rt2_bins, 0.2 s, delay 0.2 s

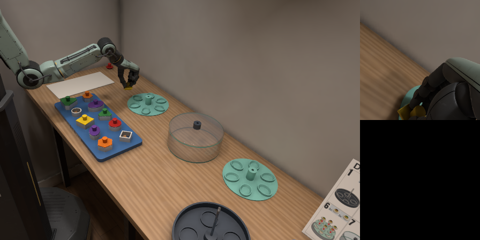R 344 -508 101, 1 0 -100, 58 -82 1, 11, tips 20 38 148, 30 68 150, 8 68 150, -14 52 68. Base. Camera -962 -575 812, 80 -15 -58, -11 -99 10

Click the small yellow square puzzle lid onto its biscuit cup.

0 91 125 128 127 128 121 255 128 128 128 128 128 128 128 128 128 128 128 128 128 128 128
